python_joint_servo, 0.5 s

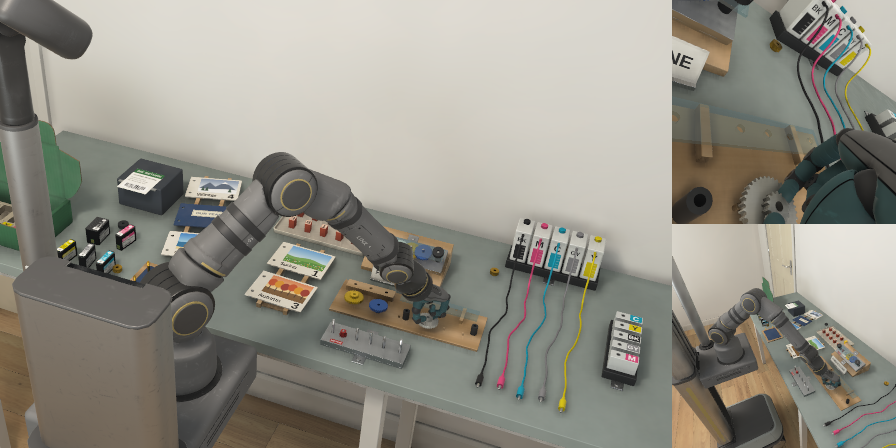R joints 36 43 -9 97 35 4 -28, 454 -363 25, 0 0 -100, 69 -73 0, 5, tips 15 26 90, 16 49 92, 5 37 54. Torso joints 534. Base. Camera -894 -551 1166, 79 24 -56, 33 -94 7
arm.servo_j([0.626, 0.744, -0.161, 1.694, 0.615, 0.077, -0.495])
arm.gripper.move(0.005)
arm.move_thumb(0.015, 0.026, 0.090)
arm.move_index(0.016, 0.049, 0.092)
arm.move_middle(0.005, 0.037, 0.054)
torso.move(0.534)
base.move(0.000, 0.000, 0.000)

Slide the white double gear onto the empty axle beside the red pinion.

arm.servo_j([1.359, 0.471, 0.586, 2.105, 0.398, 0.052, -0.866])
arm.gripper.move(0.002)
arm.move_thumb(0.015, 0.027, 0.088)
arm.move_index(0.017, 0.045, 0.090)
arm.move_middle(0.005, 0.038, 0.054)
